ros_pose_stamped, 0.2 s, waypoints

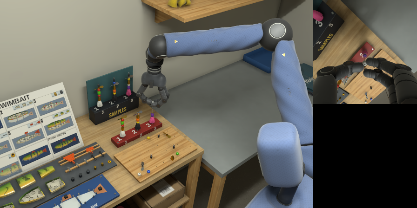R 795 -65 1026, 0 -1 -100, -74 -67 0, 1, tips 0 -14 158, 15 12 160, -15 7 158. Base. Camera -211 671 1937, 65 -49 -59, -57 -82 5
pose: {position: {x: 0.7946, y: -0.0652, z: 1.0260}, orientation: {x: 0.914, y: -0.406, z: 0.002, w: 0.003}}
gripper: {position: 0.0007}
thumb: {thumb_x: 0.0000, thumb_y: -0.0139, thumb_z: 0.1583}
index: {index_x: 0.0152, index_y: 0.0118, index_z: 0.1601}
middle: {middle_x: -0.0152, middle_y: 0.0068, middle_z: 0.1583}
base: {forward: 0.0000, left: 0.0000, turn_left: 0.000}

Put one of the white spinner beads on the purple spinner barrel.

pose: {position: {x: 0.7937, y: -0.0649, z: 1.0187}, orientation: {x: 0.914, y: -0.406, z: 0.002, w: 0.003}}
gripper: {position: 0.0000}
thumb: {thumb_x: 0.0000, thumb_y: -0.0108, thumb_z: 0.1564}
index: {index_x: 0.0152, index_y: 0.0058, index_z: 0.1572}
middle: {middle_x: -0.0152, middle_y: 0.0075, middle_z: 0.1584}
base: {forward: -0.0001, left: 0.0001, turn_left: 0.000}
